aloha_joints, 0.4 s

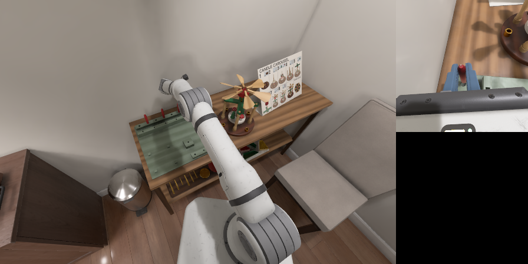R joints -34 71 49 -57 64 109, 785 281 122, 53 -55 -64, -72 -69 0, 13. Torso joints 532. Camera -2 159 776, 61 7 -79, 12 -99 0
[-0.588, 1.235, 0.861, -0.995, 1.116, 1.900, 0.12, 0.532]

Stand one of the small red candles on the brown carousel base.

[-0.497, 1.229, 0.844, -0.935, 1.260, 1.974, 0.07, 0.532]
